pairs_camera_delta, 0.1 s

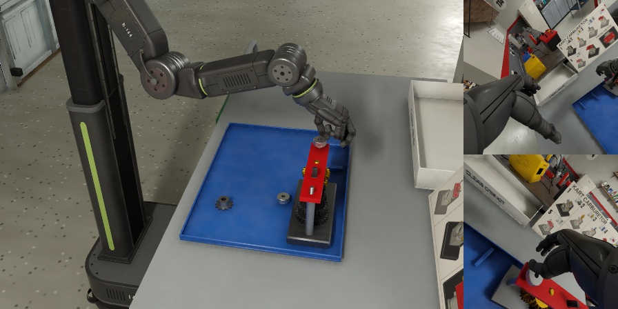R 216 -33 1142, 5 81 58, 97 11 -23, 22, tips 21 30 102, 20 65 105, 5 64 105, -8 34 55, -18 33 50. L 137 -448 1161, 4 82 58, -98 -10 20, 81, tips 13 10 103, 18 -89 104, 3 -90 105, -11 -90 102, -24 -88 86. Base. Camera 797, -4 -82 -58

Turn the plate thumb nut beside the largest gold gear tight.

R: position x=-5 y=+4 z=-4 rotation rx=-0.2 ry=-0.3 rz=+0.0 grip=+25 thumb thumb_x=-26 thumb_y=-26 thumb_z=-1 index index_x=+0 index_y=+0 index_z=+0 middle middle_x=+0 middle_y=+0 middle_z=+0 ring ring_x=+0 ring_y=-1 ring_z=-1 little little_x=+0 little_y=+0 little_z=+0 | L: position x=-2 y=+1 z=-2 rotation rx=+0.2 ry=+0.1 rz=-0.1 | base forward=+0 left=+0 turn_left=+0.0
